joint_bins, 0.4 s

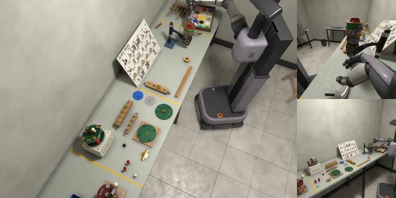R joints 141 95 34 79 -38 -100 -44, 319 -376 123, -54 48 -69, 66 75 1, 33, tips 13 16 105, 19 62 106, 5 63 106, -8 34 56. Torso joints 697. Base. Camera 820 1085 1515, -4 -50 -87, -100 8 0

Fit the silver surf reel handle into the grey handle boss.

34 62 107 78 197 116 15 106 128 128 128 128 128 128 128 128 128 128 128 128 128 128 128 128
